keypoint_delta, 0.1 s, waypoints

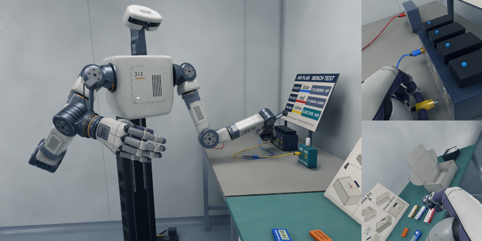R -72 148 613, 90 31 32, 33 3 -94, 96, tips 15 -12 123, 21 106 124, 4 106 125, -13 107 122, -28 104 102. L 509 405 1384, 37 93 3, 6 0 -100, 2, tips 18 -34 106, 19 -57 108, 7 -46 62, -10 -43 56, -22 -42 51. Base. Camera 442, -1 18 98, 100 4 0

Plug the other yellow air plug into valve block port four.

L517497497499501508498501499t500494497i501508496m500500500r500500500l501501501 B500500500
